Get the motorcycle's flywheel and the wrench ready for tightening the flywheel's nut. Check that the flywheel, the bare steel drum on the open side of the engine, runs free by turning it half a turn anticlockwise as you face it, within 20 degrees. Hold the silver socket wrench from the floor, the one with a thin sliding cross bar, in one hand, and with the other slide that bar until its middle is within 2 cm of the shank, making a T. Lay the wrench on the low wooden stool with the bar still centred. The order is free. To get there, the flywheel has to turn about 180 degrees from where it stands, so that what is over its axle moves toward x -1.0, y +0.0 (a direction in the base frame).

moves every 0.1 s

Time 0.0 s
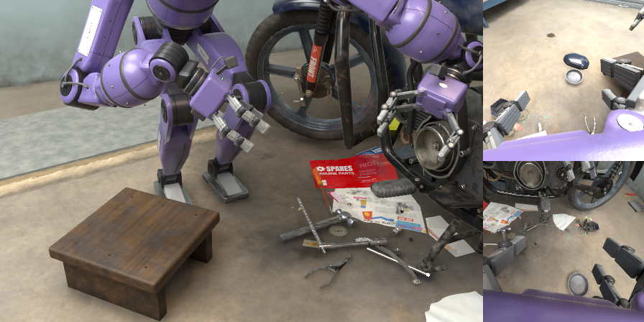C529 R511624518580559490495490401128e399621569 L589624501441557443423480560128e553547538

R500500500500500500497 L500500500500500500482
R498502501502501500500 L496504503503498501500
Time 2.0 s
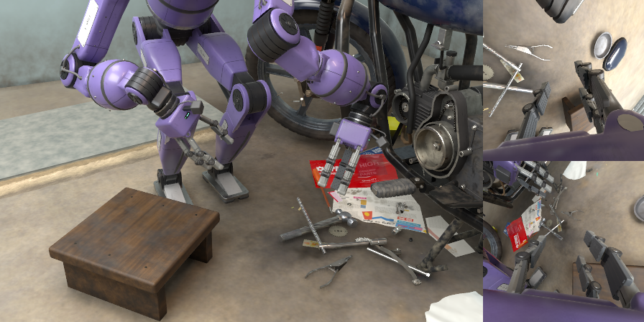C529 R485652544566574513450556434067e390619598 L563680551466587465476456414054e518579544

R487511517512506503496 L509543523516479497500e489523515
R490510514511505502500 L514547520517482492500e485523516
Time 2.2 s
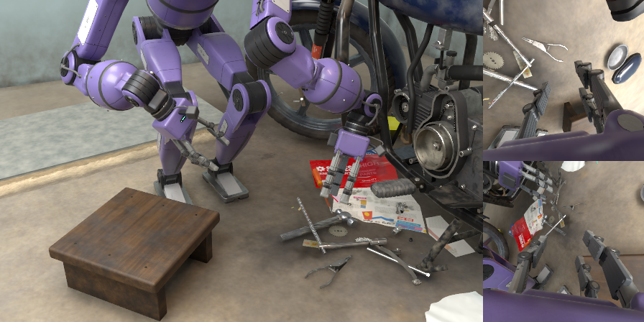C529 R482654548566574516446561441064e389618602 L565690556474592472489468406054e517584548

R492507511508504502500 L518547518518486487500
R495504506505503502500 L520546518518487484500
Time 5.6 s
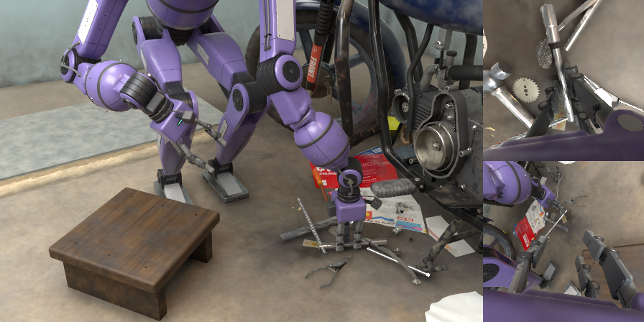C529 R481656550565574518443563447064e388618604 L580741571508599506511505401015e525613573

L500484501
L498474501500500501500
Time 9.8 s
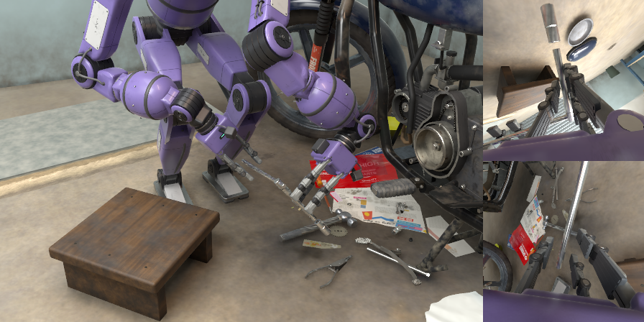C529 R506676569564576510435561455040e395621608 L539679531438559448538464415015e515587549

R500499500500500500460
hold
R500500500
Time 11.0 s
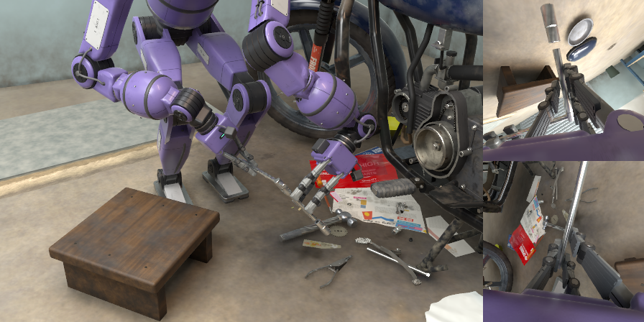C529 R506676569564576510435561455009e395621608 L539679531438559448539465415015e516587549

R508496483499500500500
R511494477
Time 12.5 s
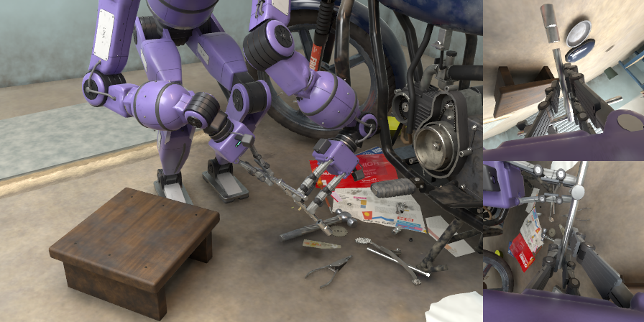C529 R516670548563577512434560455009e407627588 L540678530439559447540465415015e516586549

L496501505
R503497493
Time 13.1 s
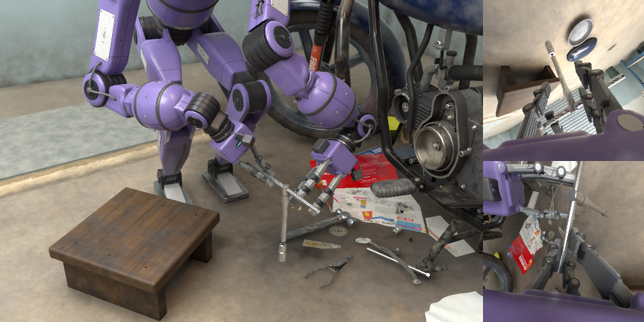C529 R516670546563577510434560455009e408627588 L539679532438559448539465415053e516586549

hold
hold
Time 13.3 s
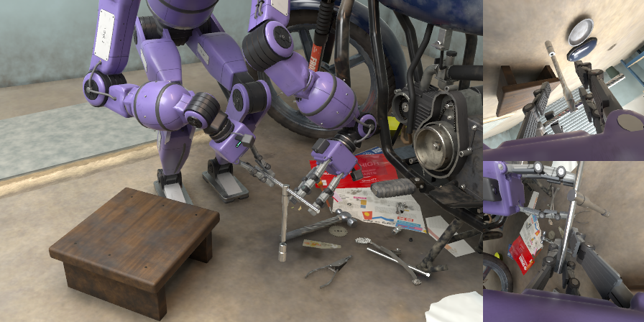C529 R516670546563577510434560455009e408627588 L539679532438559448539465415053e516586549

Le504497497
Le509492494
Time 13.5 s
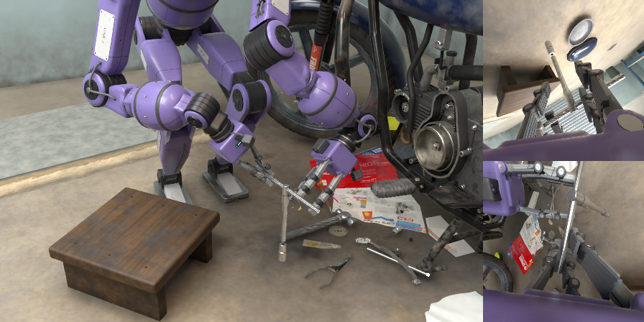C529 R516670546563577510434560455009e408627588 L539679532438559448539465415053e516586549

Le512489492
R499498500 L501497500e511490492
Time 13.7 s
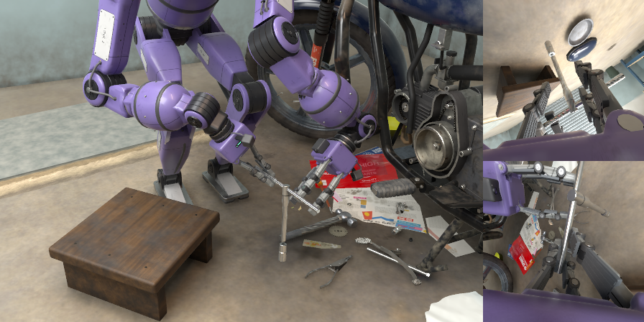C529 R516670546564577510434560455009e408627588 L539679532438559448539465415053e519584547

R495495499501499501500 L503492503e506492494
R489489496503499502500 L505487505
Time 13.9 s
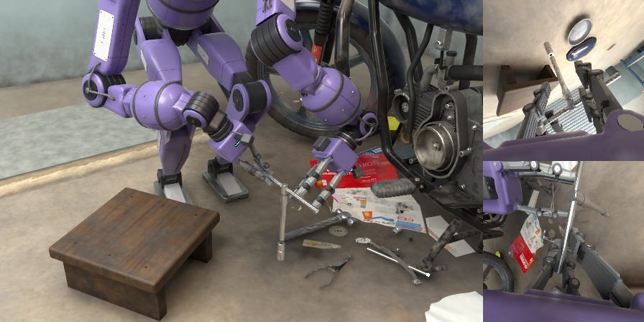C529 R515669546562577512434560456009e407627587 L540676532438559448539465415054e520582546

R483483492505499504500 L505485506
R479478491506499504500 L505488505
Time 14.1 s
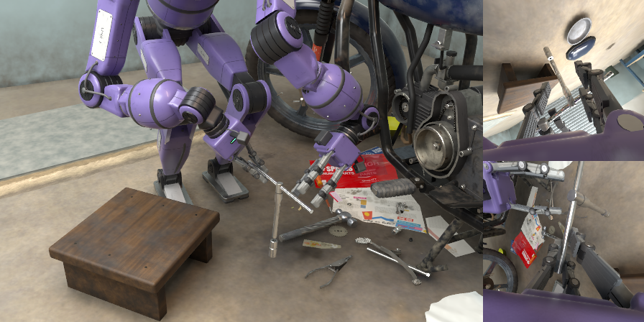C529 R511665544559579517432560459009e406626583 L541673534438559448539465415054e520580545

R478476490506500504500 L503494502
R477476491506500505500 L500499499
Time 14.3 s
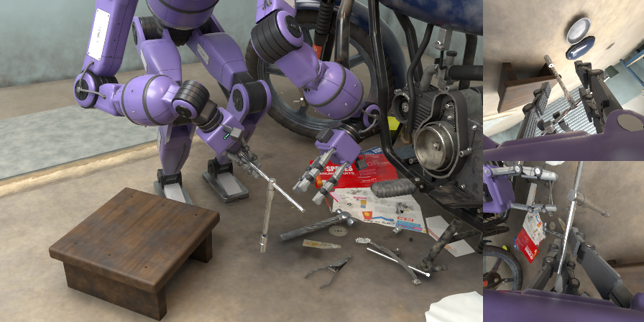C529 R506660542556580521429560462009e404625579 L541672534438559448539465415054e520580545

R476477491506499505500 L496501495
R476478490506499504500 L495499487497503497500e498492497
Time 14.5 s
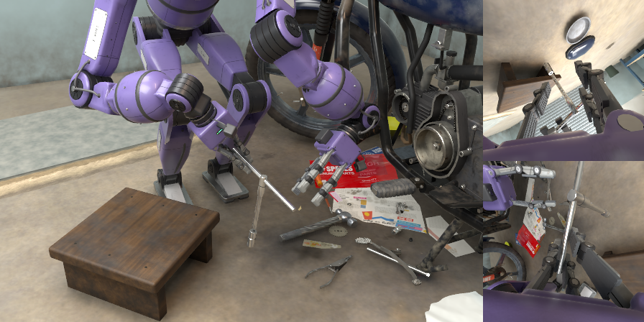C529 R500655540553581526427559465009e403624575 L540673532438559448538464415054e520580545

R475480490505498504500 L499490472490509492500e505479490
R473483490504497504500 L503483459485514488500e511470485
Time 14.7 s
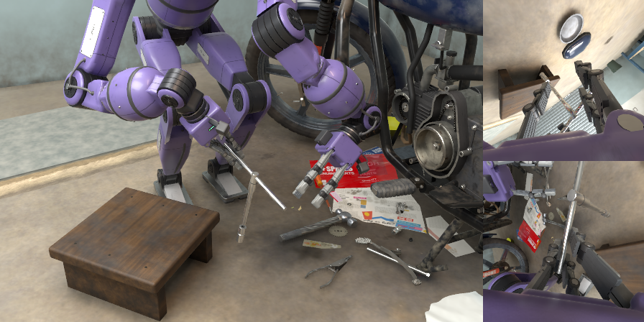C529 R495651538549582530426557466009e401622571 L541670525438558447528454416054e521575543

R469486491504496503500 L504486452483516486500e509473488
R466488491503495503500 L503490450483516485500e503483493
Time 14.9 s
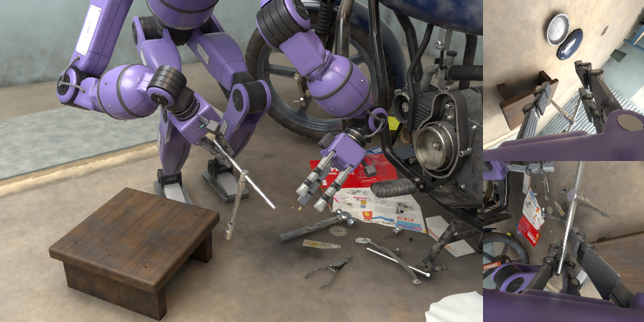C529 R488648536546582535425557466009e397620567 L541667514438558448512441420054e523570540

R464492491502494503500e475483487 L503491450482517485500e502488496
R462496492501493502500e468477486 L503492450482517485500e501494498
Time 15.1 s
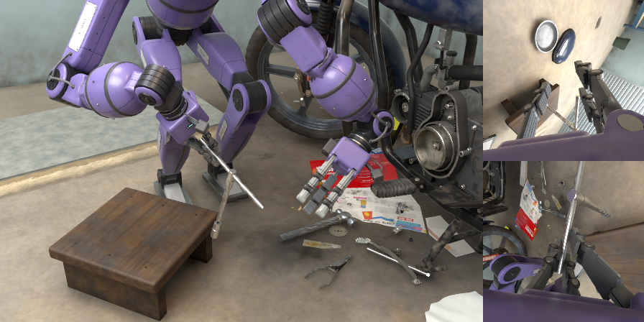C529 R480647534542582539426556463009e393616564 L542665503438559448494430429054e524567539

R461498492501492501500e469478491 L504492450482516484500e500498499
R461499492500492501500e472478493 L507495453485515482500e499502501
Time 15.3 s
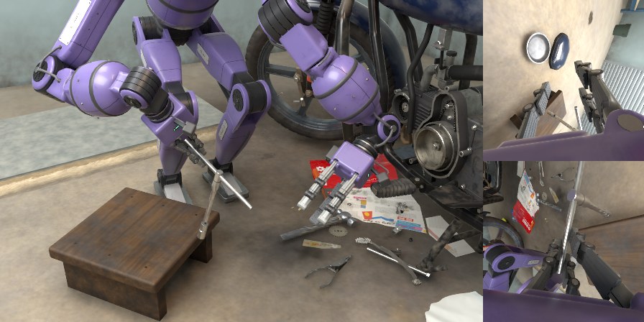C529 R471646532539582542428556459009e386611562 L543664492439560448476424440054e524567539

R461500493500492501500e470472490 L517504458490513479500e497508503
R461500492500492501500e472473491 L527512467495509475500
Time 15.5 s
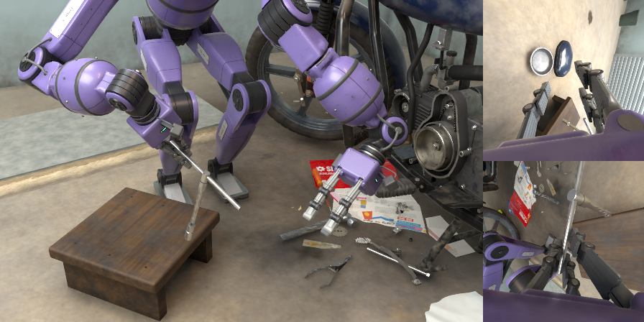C529 R463647531536582545430555455009e379605559 L548665483444567451458426447054e524568539

R461499492500492501500e478477495 L538519479501505473500
R461499492500492501500e479476495 L546519487504501472500
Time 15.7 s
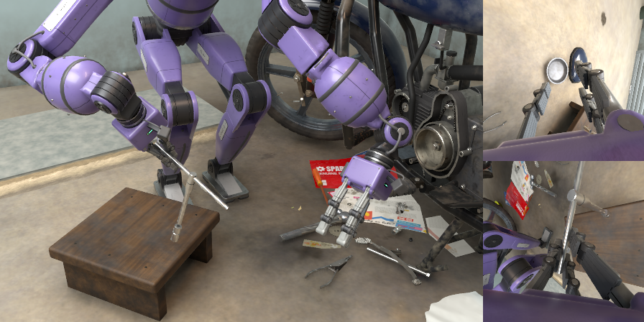C529 R454647529533582548433555451009e374600558 L557669479457578454442437448054e524570540

R461500493500492502500e480475495 L551517491506499471500
R461500492500491501500e479470492 L553513493507499471500
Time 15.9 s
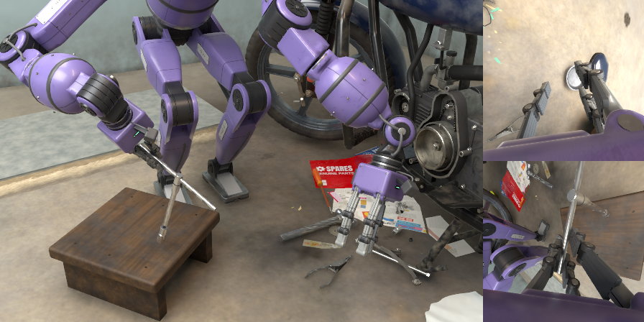C529 R446647527528582550435555447009e370595557 L568673477475587458430454445054e524571541

R461500492500491501500e480469492 L554508494507500471500
R461499492500492501500 L550505499508502472500
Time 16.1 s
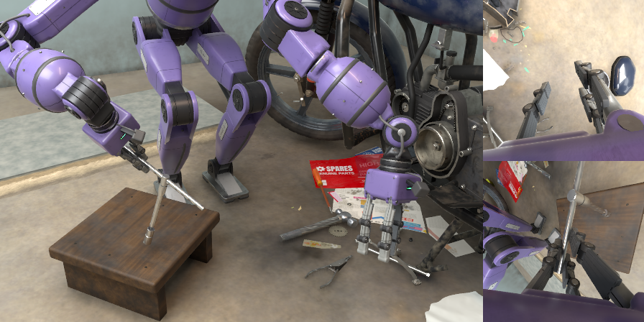C529 R437647525524582552439555443009e366588555 L579674476493593463422472444054e525573541

R461499493500492502500 L542503507510506474500
R465499494500492501500e488476495 L531502516513510477500
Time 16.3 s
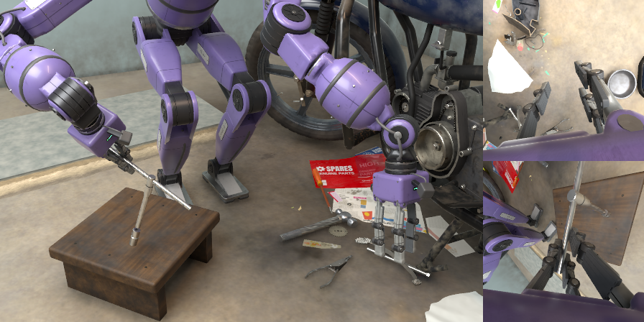C529 R429647524520582554442554440009e363584555 L588675478509595471415492448054e525575542

R474500495500494501500e490476493 L521502524516513481500
R485500496499497500500e494485495 L515500528518515483500
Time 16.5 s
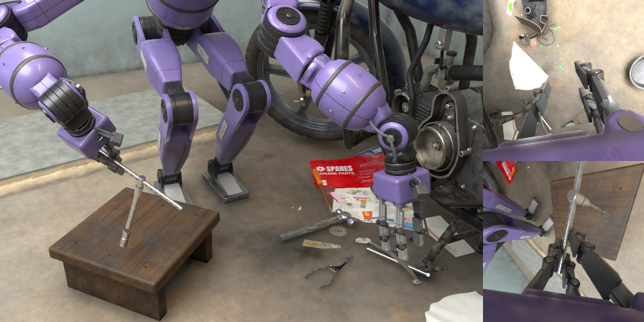C529 R424647523518582555444554438009e361579553 L592675484519597482410510458054e523577543

R493499498499499500500 L514498530519515484500
L513495527519515485500
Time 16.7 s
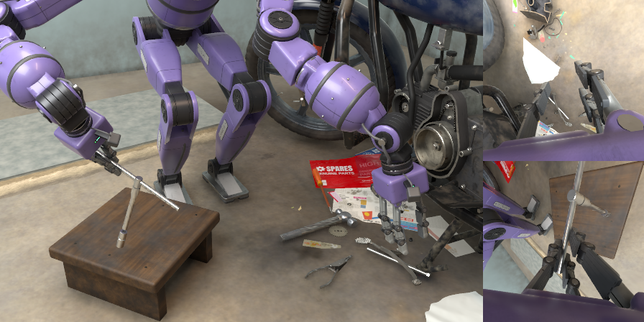C529 R423647522517582555444554437009e360577552 L595674490529596493408526472054e520579544

L515491525519516485500e489516510
R501499500 L516489523519516485500e489517512
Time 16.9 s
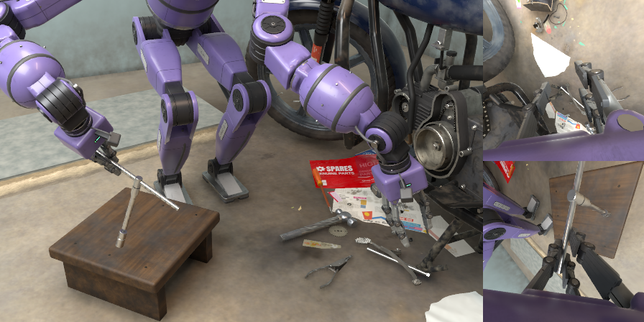C529 R423647522517582555444554437009e360577552 L598672495539592503409539488054e517582546

L516487521519516485500e490518513
L517483518519516485500e492517512
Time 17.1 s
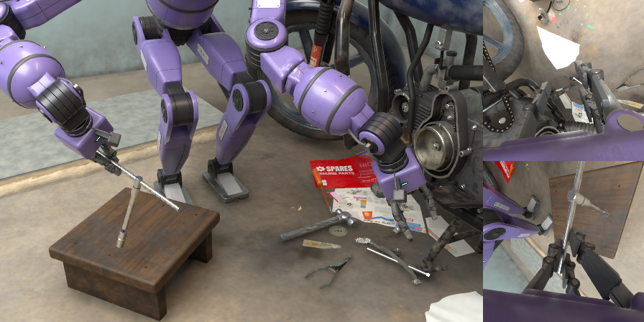C529 R423647523517582555444554437009e360577552 L601668499550586510413549506054e515586549

L516481515519516485500
L516479512519516484500
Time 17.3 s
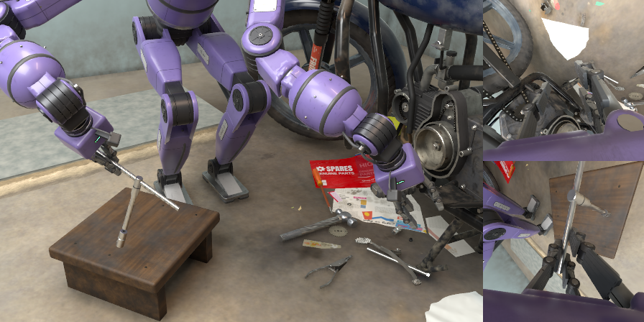C529 R423647523517582555444554437009e360577552 L605664502561578515421557524054e513589551

L515477508519516485500
L514475508519515485497
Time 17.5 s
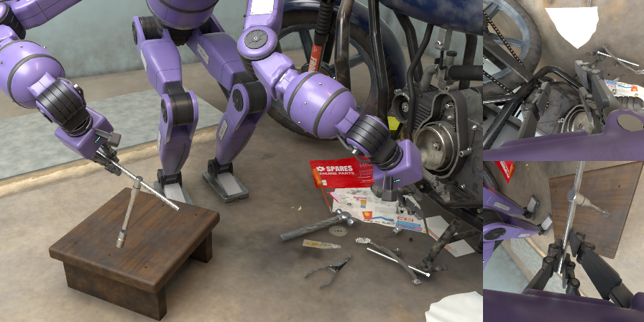C529 R423647523517582555444554437009e360577552 L608659504571568518432560542054e511591553

L513474515518513483500
L509476526517510482500e482524524
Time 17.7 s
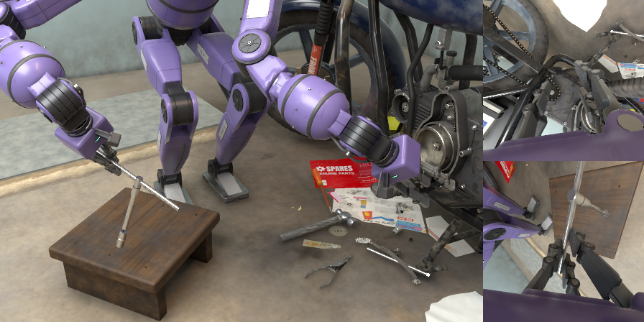C529 R423647523517582555444554437009e360577552 L611653508580556519444561556054e508594556

L504480539514504482500e481531533
L500485549510498483497e482533539
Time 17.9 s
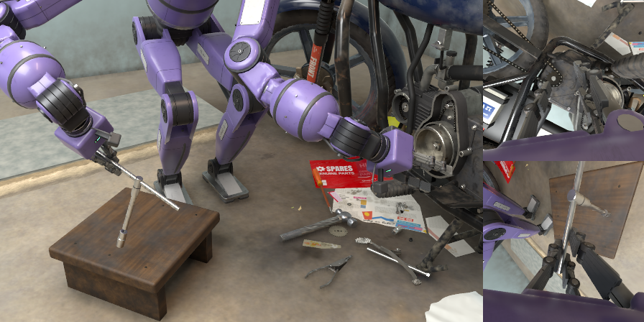C529 R423647523517582555444554437009e360577552 L611649517587543522453562563051e504600563

L497489554506495484500e486532542
L495491555505494485500e491532545
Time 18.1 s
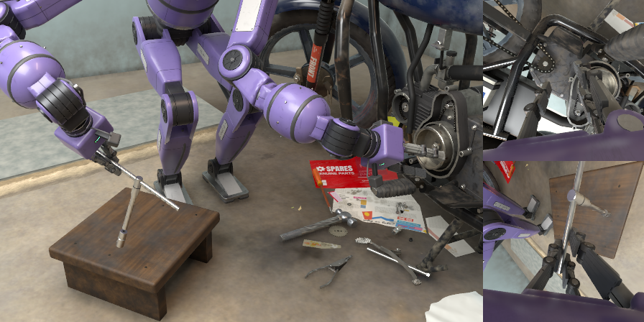C529 R423647523517582555444554437009e360577552 L610646529591532527458564564051e500607571

L492491554505493486500e496531548
L492492550504494487500e500527546
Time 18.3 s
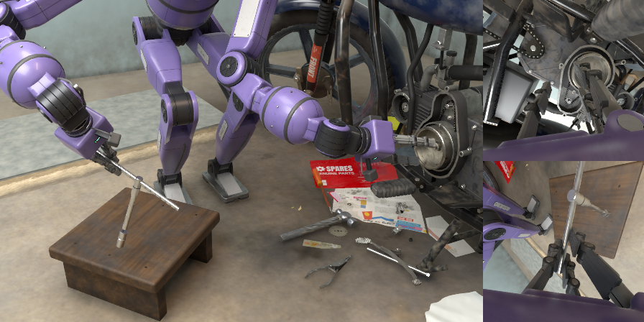C529 R423647523517582555444554437009e360577552 L608644540592522532461566565051e499614582

L493493540503495489500e502520537
L495496527502496493500e504513525
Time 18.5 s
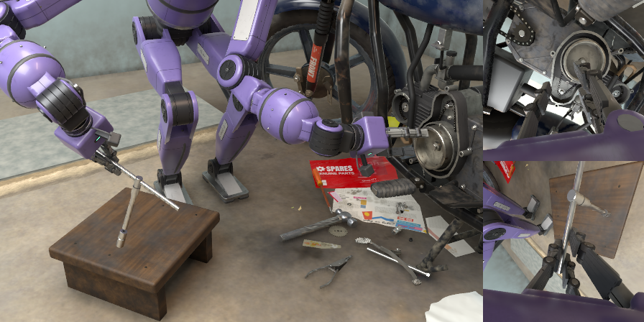C529 R423647523517582555444554437009e360577552 L606643547592515535464567565051e499618590

L498499513
hold
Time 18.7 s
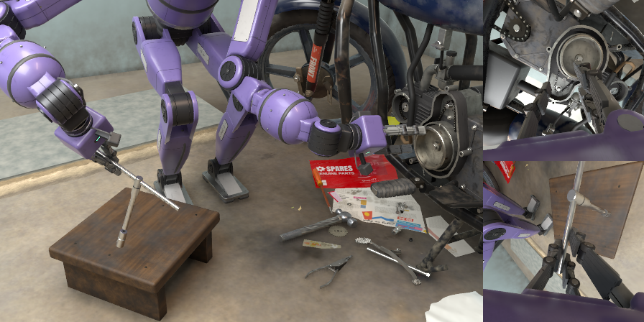C529 R423647523517582555444554437009e360577552 L606642549592514536465567565051e499620593

hold
hold
hold
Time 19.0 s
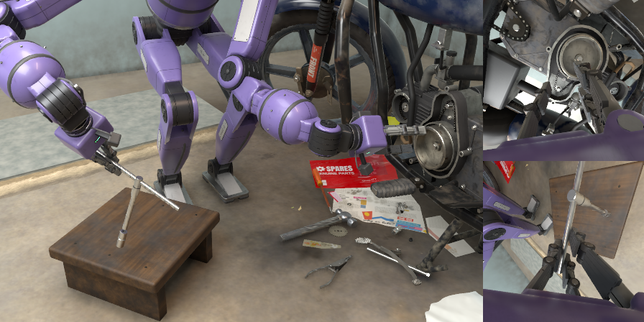C529 R423647523517582555444554437009e360577552 L606643549592514536464567565050e499620593

R500502501499499499500
R500506502498499499500
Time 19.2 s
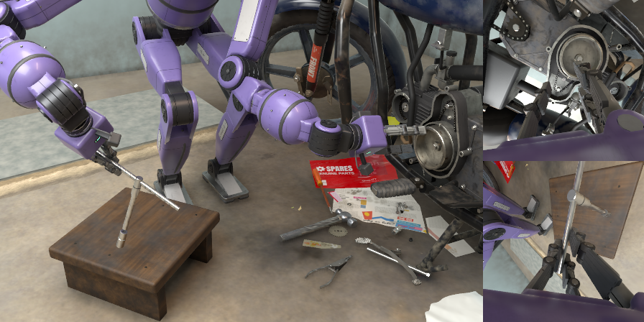C529 R423648523517582554444553437009e360577553 L606643549592514536464567565051e499620593

R500509503497499499500
R500511503496498500500
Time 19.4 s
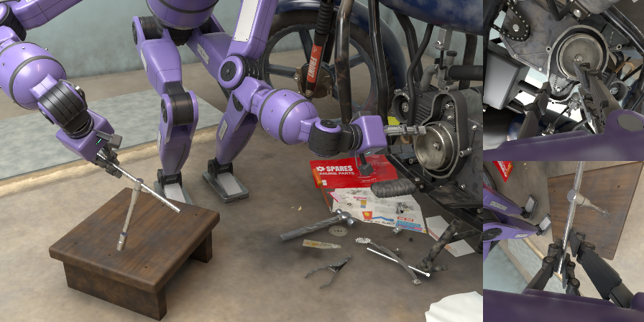C529 R423650523517583553445552435009e360578553 L606643549592514536464567565051e499620593

R500511505495497501500
R501510508493497501500
